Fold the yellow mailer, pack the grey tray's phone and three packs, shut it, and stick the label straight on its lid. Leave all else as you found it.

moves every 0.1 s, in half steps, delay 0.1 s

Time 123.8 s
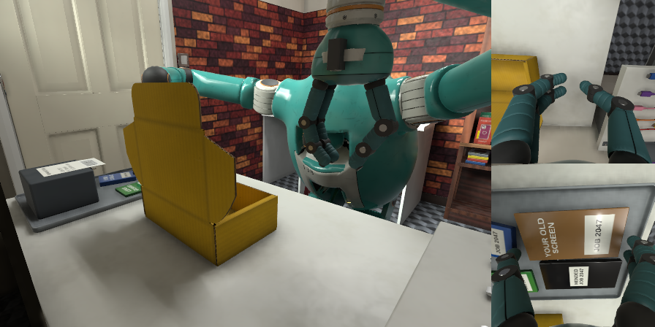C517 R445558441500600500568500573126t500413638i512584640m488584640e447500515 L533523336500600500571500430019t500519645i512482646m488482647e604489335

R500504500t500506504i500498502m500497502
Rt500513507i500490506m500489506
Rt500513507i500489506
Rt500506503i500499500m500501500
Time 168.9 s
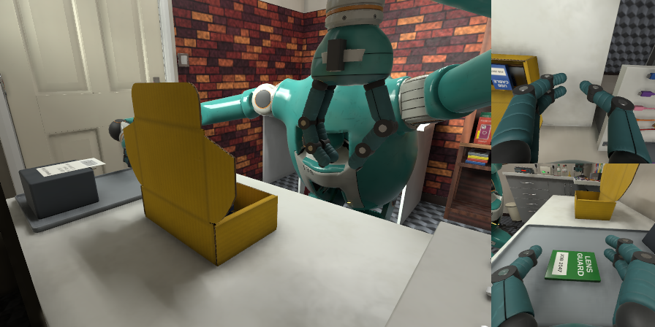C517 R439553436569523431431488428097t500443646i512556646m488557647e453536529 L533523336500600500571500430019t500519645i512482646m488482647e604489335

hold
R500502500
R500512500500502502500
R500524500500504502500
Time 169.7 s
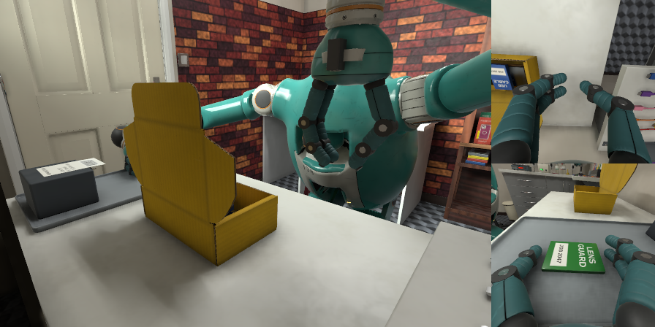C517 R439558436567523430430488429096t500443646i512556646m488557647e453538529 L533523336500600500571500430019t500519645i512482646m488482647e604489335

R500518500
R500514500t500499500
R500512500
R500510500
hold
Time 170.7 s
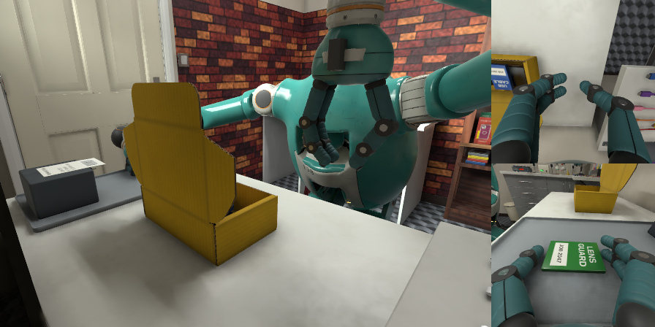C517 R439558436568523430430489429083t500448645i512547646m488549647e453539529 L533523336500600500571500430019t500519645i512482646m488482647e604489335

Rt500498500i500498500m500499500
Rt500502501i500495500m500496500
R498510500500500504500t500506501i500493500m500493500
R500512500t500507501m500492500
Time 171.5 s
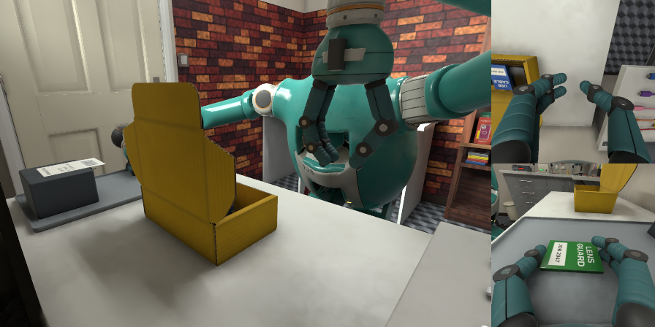C517 R439558436567523430430489429073t500450646i512534646m488547647e453538529 L533523336500600500571500430019t500519645i512482646m488482647e604489335

Rt500510500i500499500
Rt500508500i500502500m500489500
Rt500505500i500504500m500491500
R498502498t500504500m500492500
R498494498500500504500i500503500e502504502
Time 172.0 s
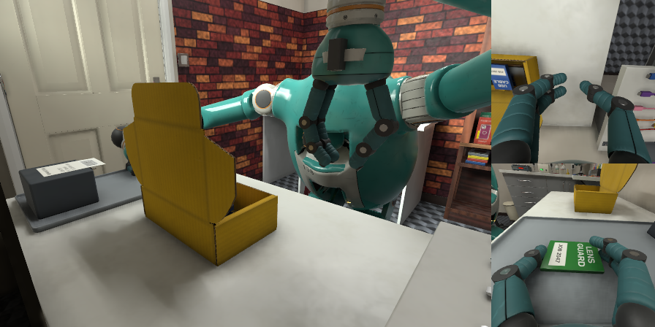C517 R439558436567523430430489429072t500451645i512533646m488547646e453538529 L533523336500600500571500430019t500519645i512482646m488482647e604489335

R498486498t500506500i500501500m500491500e502504502
R500474498498500504500t500507500i500499500m500490500e502502502
R502438496t500508500e500502498
R504404490502502502500e498508490
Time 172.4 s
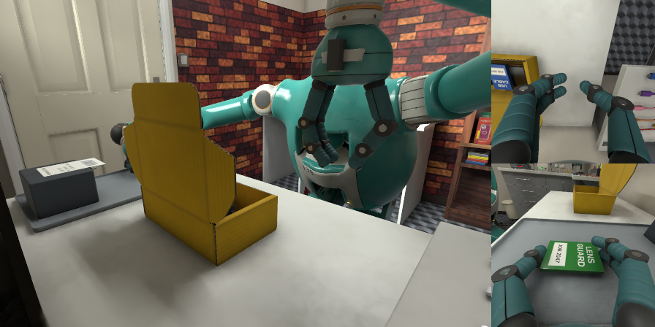C517 R439555435567525430430487430074t500450645i512535646m488547646e453539529 L533523336500600500571500430019t500519645i512482646m488482647e604489335

R508410468512518502500e498494500
R519436444524534502500e498464516
R531460424532544502500
R537474415534548503500
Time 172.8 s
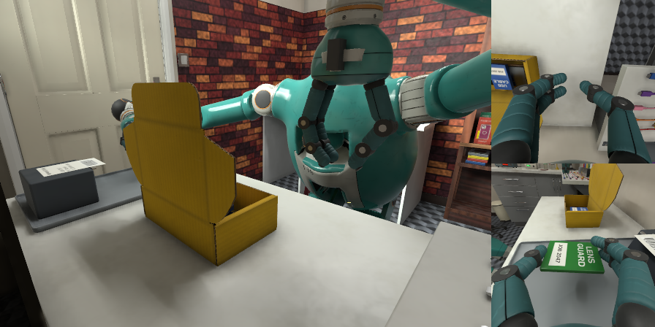C517 R441538429557533425422492438073t500451645i512534646m488547647e453536530 L533523336500600500571500430019t500519645i512482646m488482647e604489335

R541484417532546502500
R541490427528542502500t500506501
R539494437526538502500
R541496439524536502500t500506500
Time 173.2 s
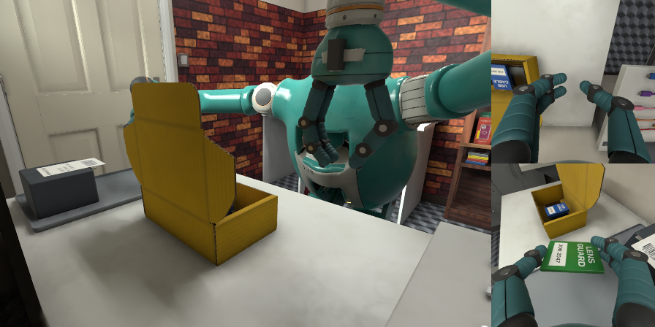C517 R449535411531552421406502465073t500451645i512534646m488547647e450518529 L533524336500600500571500430019t500519645i512482646m488482647e604489335

R543498437524536502500t500507500
R547500431526538502500
R555498419530544502500
R563498409532548502500
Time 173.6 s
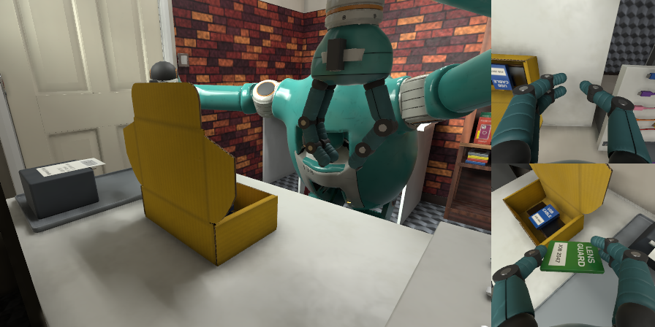C517 R458535398510567427401505491073t500451646i512534646m488547647e445514512 L533523336500600500571500430019t500519645i512482646m488482647e604489335

R569498403534550505500
R571498401536552505500
R574498399536552505500
R569500407534548505500
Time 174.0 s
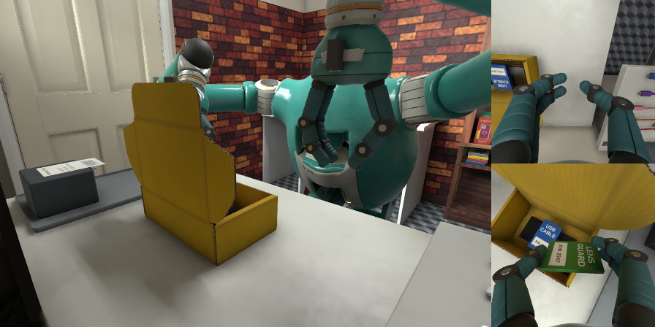C517 R472535378485584447404500528073t500451646i512534646m488547647e446512470 L533523336500600500571500430019t500519645i512482646m488482647e604489335

R551510431520528502500
R529520458506510500500e537494449
R508526482500502500500
R502526496
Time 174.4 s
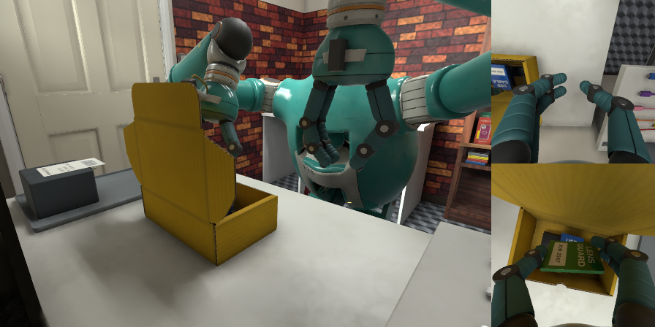C517 R483537363474590466413492548073t500451646i512534646m488547647e460507443 L533524336500600500571500430019t500519645i512482646m488482647e604489335

R502530502
R504532504
R504532504
R504532504
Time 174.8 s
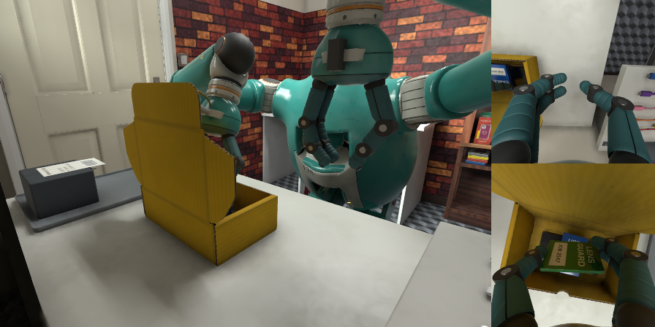C517 R484543363473590466413492548073t500451646i512534646m488547647e460510443 L533523336500600500571500430019t500519645i512482646m488482647e604489335

R504534504
R504530504t500505500m500493500
R502518502t500501500i500501500m500499500
Rt500495500i500505500m500507500
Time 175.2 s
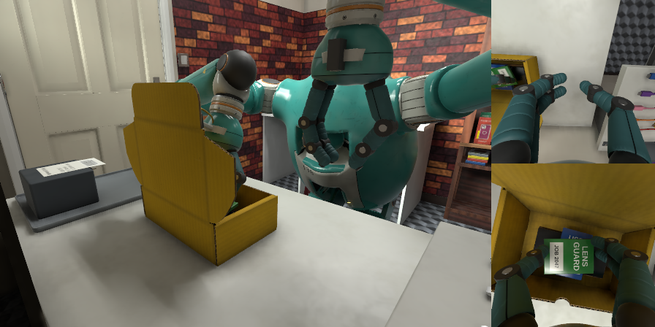C517 R484549363473590466413492548065t500455646i512534646m488541647e459514444 L533523336500600500571500430019t500519645i512482646m488482647e604489335

Rt500493500i500506500m500508500
Rt500493500i500508500m500508500
Rt500491500i500516501m500509500
Rt500494500m500505500
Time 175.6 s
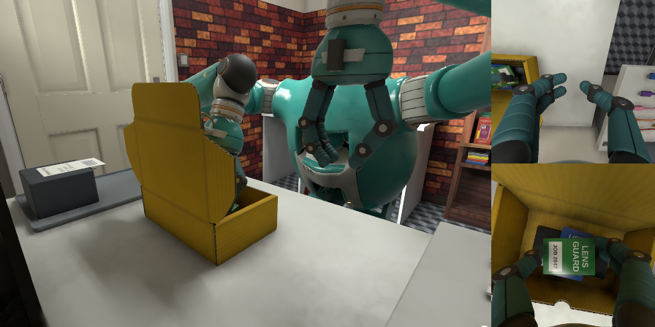C517 R484550363474590466412492548079t500449646i512540646m488549647e459515444 L533524336500600500571500430019t500519645i512482646m488482647e604489335

Rt500497500m500501500
Rt500501500
Rt500502500
R500488500t500501500i500502500m500501500
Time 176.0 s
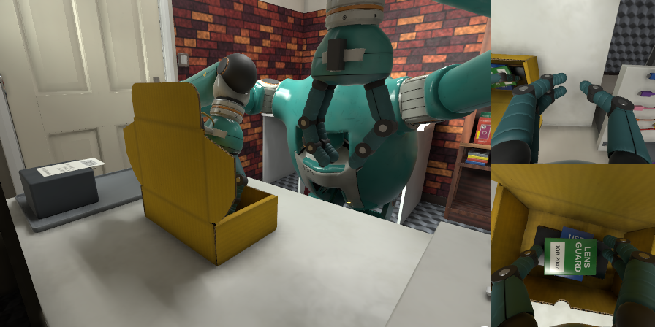C517 R484550363474590466412492548092t500444646i512553647m488554647e459515444 L533524336500600500571500430019t500519645i512482646m488482647e604489335

R500450500e504466496
R500412500e508448492
R500392500e510438494
R500404500
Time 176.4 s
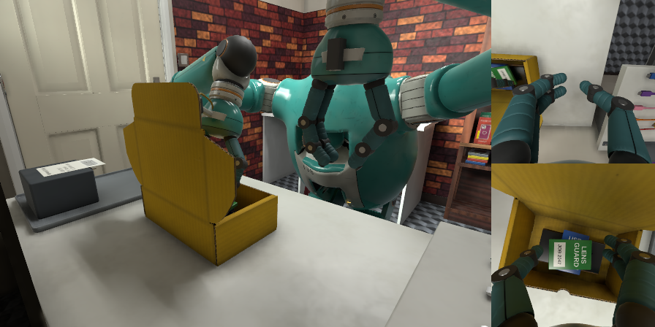C517 R484537364474590466412492548092t500445646i512554647m488554647e460506443 L533524336500600500571500430019t500519645i512482646m488482647e604489335

R500438498
R500484500
hold
hold
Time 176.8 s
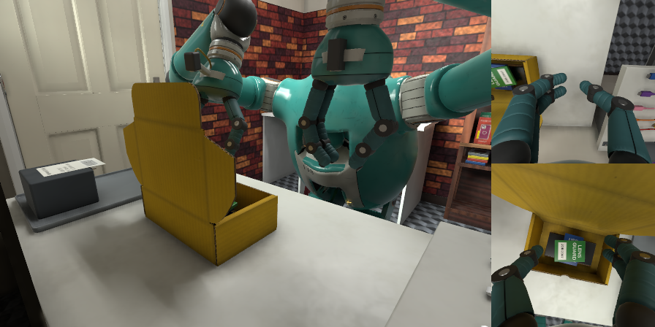C517 R484527363474590466412492548093t500445646i512555647m488554647e462501442 L533524336500600500571500430019t500519645i512482646m488482647e604489335

R485480538500496500500t500505500i500496500m500495500e477480536 L476484496522474500500e476488506
R471462574500488498500t500512500i500489500m500488500e455466573 L452470491542450501500e452484509
R455462577498464496500i500489500e443484597 L440462493548440501500
R447474563498438494500t500508500i500489500m500488500e444512601 L442464493548440501500
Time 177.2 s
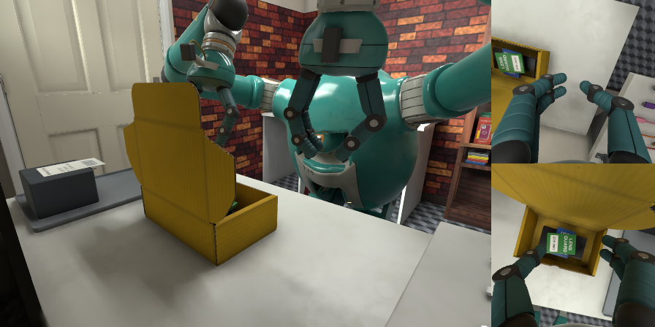C517 R481522373477590464409493541078t500452646i512548647m488547647e457498450 L527519336498598519585512450019t500519645i512482646m488482647e599487336

R437482555496424494500t500504500i500489500m500488500e450528603 L444468491548440501500
R431482553496420494500t500504500i500488500m500488500e459528597 L444468491548440501500
R429482555496420494500t500505500i500488500m500488500 L444466493548440501500
R431482553496422494500t500511500i500488500m500488500 L446466493546442503500
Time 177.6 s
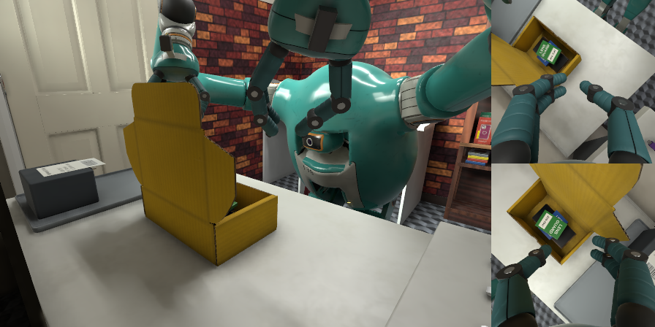C517 R467517385503589455401497487058t500459646i512535647m488533647e447502471 L514511335482585549598522498019t500519645i512482646m488482647e588488338

R433482545496422494500t500512500i500487500m500488500 L446468493546440503500
R436484531496424494500t500512500i500489500m500494500 L448470493548440501500
R436484495498442496500t500513500i500494500m500494500 L446470495548440501500
R443490457498464498500t500504499i500497499m500496499 L446474499546444503500
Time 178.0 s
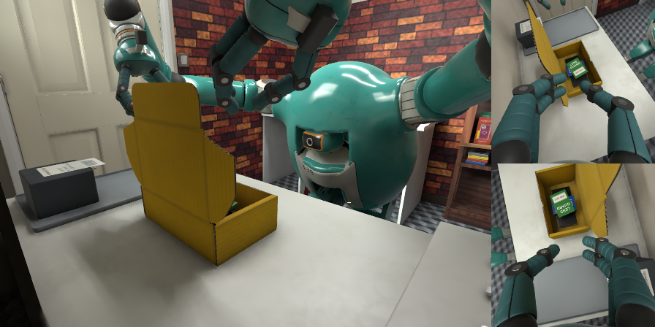C517 R453513393532587462422500437032t500472646i512521647m488522647e445505478 L502504334456565562587514547019t500519645i512482646m488482647e584492337

R465512431500482502500t500510497i500490497m500489497 L450486509536456503500
R487530426t500502499i500498499m500498499 L452502519522472500500
R497526450t500510497i500494498m500495498 L454518531510486500500
R498510480t500500501i500503501m500504501 L459526535t500497501i500503501m500505500
